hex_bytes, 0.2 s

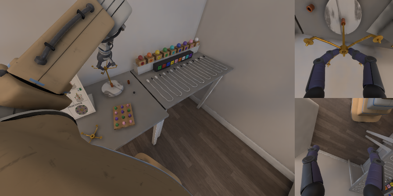R 486 284 -8, 0 100 0, -85 0 53, 126, tips 0 -74 146, 0 74 147. L -285 377 584, -35 88 31, -65 0 -76, 19, tips 0 18 146, 0 -17 146. Base. Head 32 50. Camera 586, 0 77 64, 100 0 0

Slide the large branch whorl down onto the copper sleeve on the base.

8047FD7FF8008008000008008008008008008008EE8059C9800800800F83800800800800800800800800800800800
